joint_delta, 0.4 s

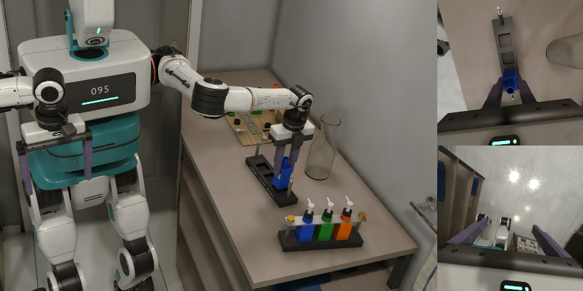R joints 121 47 -91 121 -61 97 -104, 333 -168 257, 0 0 -100, 0 -100 0, 128. L joints 103 -9 102 105 80 77 81, 354 507 97, 0 0 -100, 9 100 0, 37. Torso joints 327. Base. Camera 1310 -381 1088, -67 45 -58, 49 87 10

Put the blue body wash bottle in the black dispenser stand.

L498500501502502498499496 B500500500
